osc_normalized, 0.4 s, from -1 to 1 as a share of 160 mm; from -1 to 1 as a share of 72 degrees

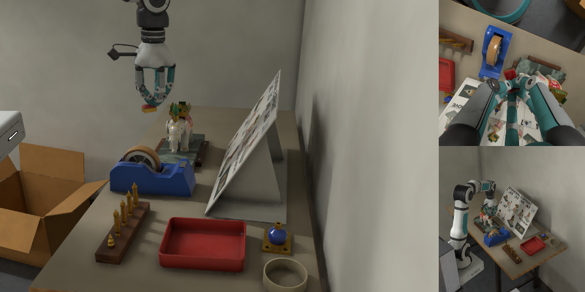R 515 200 223, -3 -2 -100, 70 71 -3, 4, tips 0 -8 146, 12 -5 146, 7 11 146, -5 7 146, -12 -4 146. Camera 623 -812 547, 6 91 -41, 100 -6 1

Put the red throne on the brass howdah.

[0.179, 0.416, 0.118, 0.013, 0.010, 0.332, 1.00, 0.000, -0.006, 0.000, 0.007, 0.000, 0.001, 0.008, 0.006, 0.006, -0.006, 0.000, 0.000, -0.006, -0.005, 0.006]
